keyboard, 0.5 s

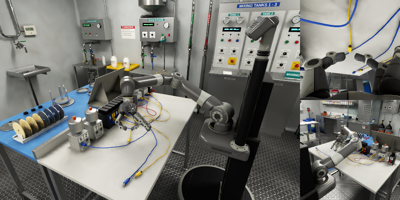R -140 603 858, 1 94 -35, 100 -4 -9, 24, tips 0 -25 157, 30 125 156, 0 23 160, -30 125 157. Base. Camera 668, -1 42 91, 100 2 0

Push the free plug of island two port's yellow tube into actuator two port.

> d2 f17 w1 q1 x1
